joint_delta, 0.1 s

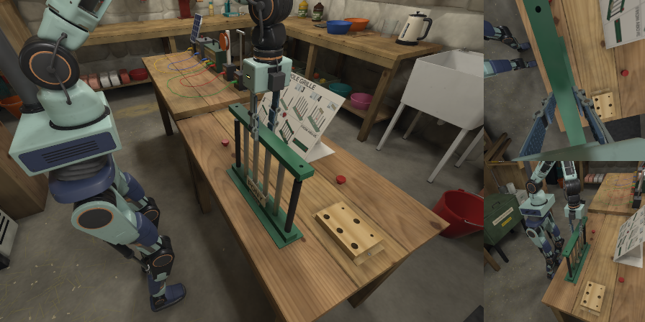R joints -2 42 -54 96 38 62 30, 450 -300 291, 0 0 -100, 100 -6 0, 39. Torso joints 444. Base. Camera 143 -716 621, 38 66 -65, 86 -51 -1

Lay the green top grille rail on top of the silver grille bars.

R498499499500499500501490 B500500500
